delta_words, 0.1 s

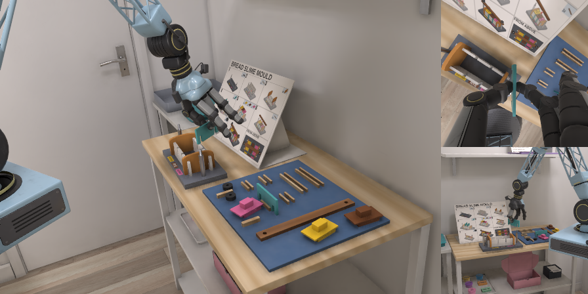R -90 450 1157, 26 95 18, 79 -10 -61, 0, tips 0 -13 175, 30 102 174, 0 9 177, -30 94 176. Camera 633, -4 42 91, 99 11 0

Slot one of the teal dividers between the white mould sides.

R left 12 down 1 away 12 cw 9t500523488i500506496m500463477r500500500
